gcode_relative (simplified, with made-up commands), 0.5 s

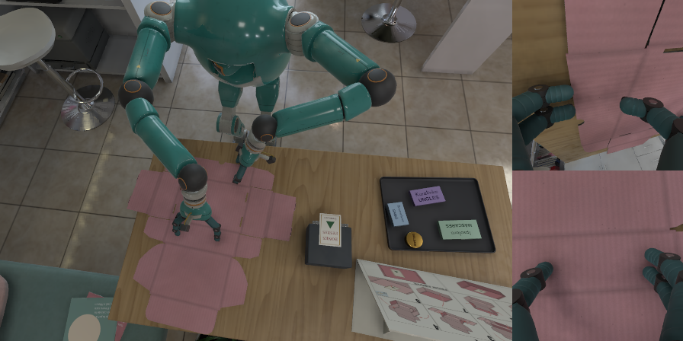R 733 0 22, 47 -5 -88, -4 -100 4, 105, tips 0 -61 146, 12 61 147, -12 61 146. L 508 82 13, 23 -37 -90, 96 -3 26, 46, tips 0 31 130, 12 -32 130, -12 -31 130. Base. Camera 832 247 891, -35 -11 -93, -17 98 -5

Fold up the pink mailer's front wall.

T1 G91 G1 X0.0 Y0.0 Z0.0 A0.0 B0.0 C0.0 S107.1
T1 M100 (thumb) 0.0 -2.1 -0.2
T2 G91 G1 X1.8 Y0.1 Z4.6 A-0.1 B0.1 C-0.2 S45.1
T2 M100 (index) 0.0 1.0 1.3
